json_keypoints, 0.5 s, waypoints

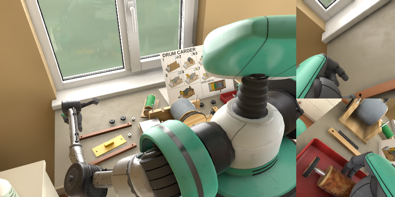R 382 -497 888, 4 -1 -100, 23 97 0, 48, tips 15 15 124, 24 78 125, 6 78 125, -10 43 56, -22 42 51. L 643 316 924, -1 1 -100, -100 -1 1, 17, tips 15 -24 125, 15 -70 125, 6 -43 74, -10 -40 66, -22 -39 60. Base. Camera -228 386 1655, 72 -37 -59, -49 -87 -5
{"right": {"points": [377.1, -495.4, 1008.3, 374.5, -529.9, 888.5, 389.8, -463.8, 888.3], "thumb": [14.5, 15.0, 124.3], "index": [23.6, 77.6, 125.1], "middle": [5.7, 77.9, 125.1], "ring": [-9.7, 43.2, 55.7], "little": [-21.8, 41.7, 51.1]}, "left": {"points": [643.5, 314.4, 1043.8, 624.1, 315.9, 923.9, 661.5, 316.1, 923.7], "thumb": [15.3, -24.1, 124.7], "index": [15.3, -69.7, 125.4], "middle": [6.1, -43.3, 74.2], "ring": [-9.8, -40.3, 66.2], "little": [-21.6, -38.7, 59.9]}, "base": [0.0, 0.0, 0.000]}

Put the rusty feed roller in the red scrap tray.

{"right": {"points": [376.7, -494.6, 1009.9, 373.7, -531.0, 890.1, 389.9, -461.3, 889.9], "thumb": [14.5, 13.7, 124.4], "index": [23.9, 80.2, 125.4], "middle": [5.8, 80.3, 125.4], "ring": [-9.9, 43.5, 55.5], "little": [-21.1, 40.8, 51.9]}, "left": {"points": [642.4, 315.3, 1043.5, 622.6, 317.1, 923.6, 660.9, 316.7, 923.4], "thumb": [15.2, -24.2, 124.7], "index": [14.9, -70.2, 125.5], "middle": [5.7, -43.7, 73.8], "ring": [-9.9, -39.9, 65.8], "little": [-21.4, -38.7, 59.9]}, "base": [0.1, 0.1, 0.000]}
